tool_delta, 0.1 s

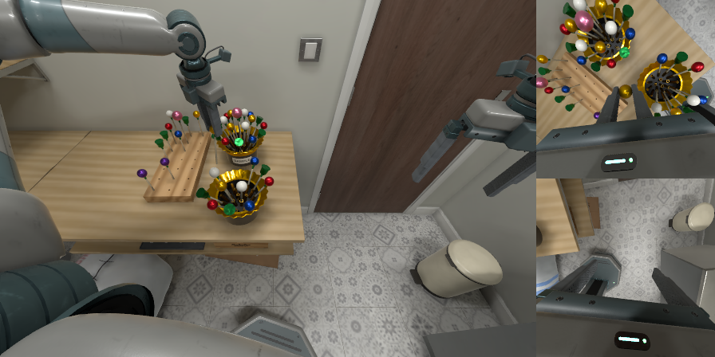R 395 318 273, 0 100 0, 96 0 -28, 128. L -171 361 531, -1 99 17, 76 11 -63, 29. Base. Camera 644, 0 75 67, 100 0 0

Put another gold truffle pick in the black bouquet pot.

R500501500500500500500 L502572493502497507499 B500500500
